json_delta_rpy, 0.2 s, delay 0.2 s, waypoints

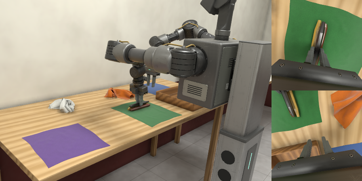R 593 -176 912, 0 0 -100, 100 1 0, 34. L 516 7 838, 0 -17 -99, -100 -1 0, 19. Base. Camera -481 1079 1346, 67 -69 -28, -70 -71 7

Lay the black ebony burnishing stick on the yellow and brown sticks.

{"right": {"position": {"x": -0.2, "y": 0.3, "z": 0.2}, "rotation": {"roll": 0.8, "pitch": 0.0, "yaw": 0.0}}, "left": {"position": {"x": 0.8, "y": 0.0, "z": 0.6}, "rotation": {"roll": -0.1, "pitch": -0.1, "yaw": 0.5}, "grip": 0.26}, "base": {"forward": 0.0, "left": 0.0, "turn_left": 0.1}}
